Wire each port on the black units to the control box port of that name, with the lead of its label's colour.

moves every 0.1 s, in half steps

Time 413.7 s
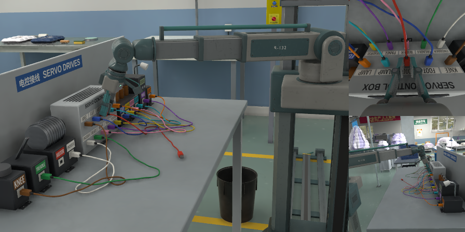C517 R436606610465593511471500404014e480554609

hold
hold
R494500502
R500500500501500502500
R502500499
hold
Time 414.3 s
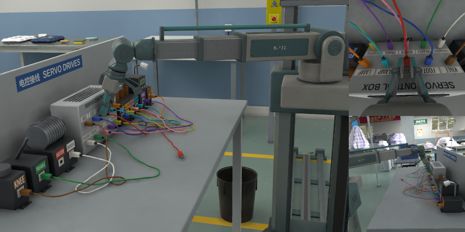C517 R436606610464593511471500404014e480554609

hold
R502500499500500500512
hold
hold
hold
hold
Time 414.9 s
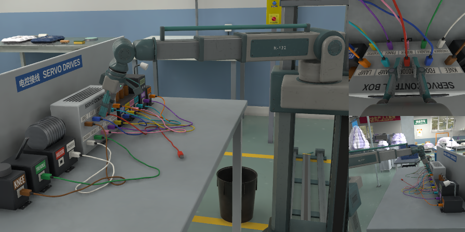C517 R436606610464593511471500404026e481554609

hold
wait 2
R513478496
R532460490
R560452477500488500500
R577462465500476500500
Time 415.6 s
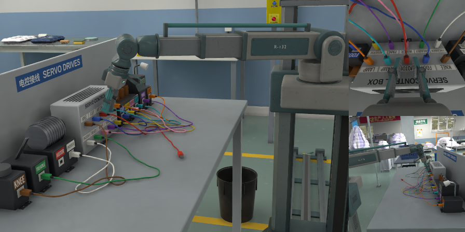C517 R440601609464593510472500404026e485550608

R578482462500464500500
R571496465500456500500
R559506468500452500500
R552510473500450500500
R546514474500450500500
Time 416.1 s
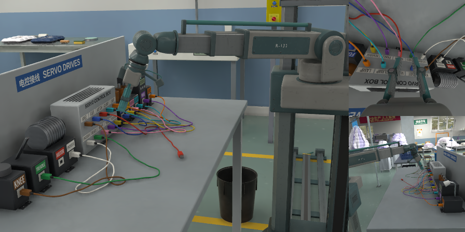C517 R454600602462593500501500400026e499549608

R544514475500450500500
R543516476500450500500
R543516476500450500500
R545516477499450498500
R545516477499450498500
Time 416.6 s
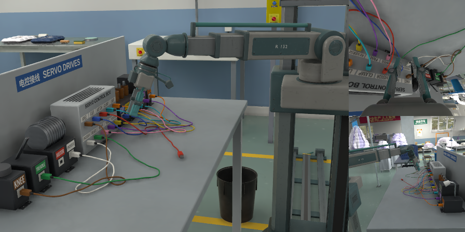C517 R462603597465593487535501406026e507552610

R545516477499448498500
R543516476500448500500
R543516476500450500500
R542516474500450500500
R543516476500450500500
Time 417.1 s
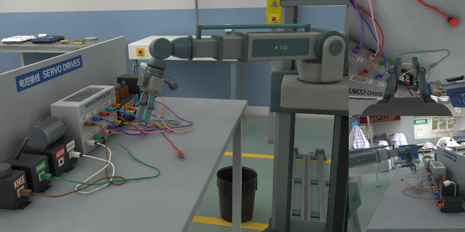C517 R471606592472593476565500424026e511554611

R543514476498450501500
R544514475498450501500
R544516473500450500500
R542516474499450498500
R542516474499450498500
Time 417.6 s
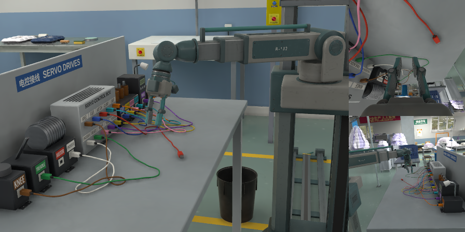C517 R480609586482593468587500451026e514557611

R543516476499450498500
R543516476500450500500
R542516474500450500500
R542516474500448500500
R544518473500450500500
